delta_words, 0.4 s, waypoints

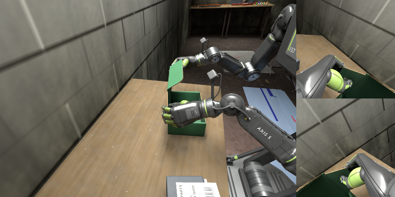R 101 380 796, -74 40 -54, -58 1 81, 4, tips 15 31 124, 21 49 125, 4 52 124, -12 64 121, -27 50 109. L 43 384 492, -52 44 74, 82 0 57, 14, tips 15 -23 124, 21 -53 126, 4 -50 125, -13 -58 121, -28 -53 110. Base. Camera 1356, -4 56 83, 100 6 0

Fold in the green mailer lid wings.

R right 2 near 1 tipaway 0 close 4t502520493i499491496m500497498r500500500l500500500 L right 3 away 1 tipaway 0 close 14t502477493i499509496m501506497r501503499l500504500 B500500500
